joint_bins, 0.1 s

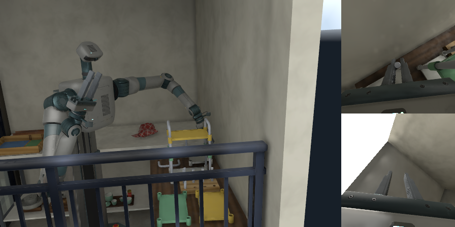R joints 21 29 13 138 -71 7 105, 477 -301 803, 36 34 87, -22 94 -27, 40. L joints 82 86 -116 100 -124 35 52, 521 656 178, 46 13 -88, 29 -96 0, 15. Torso joints 844. Base. Camera 1460 -1136 972, -56 78 -27, 82 57 -5

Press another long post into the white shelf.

128 128 128 128 128 128 128 80 128 128 128 128 128 128 128 0 128 128 128 128
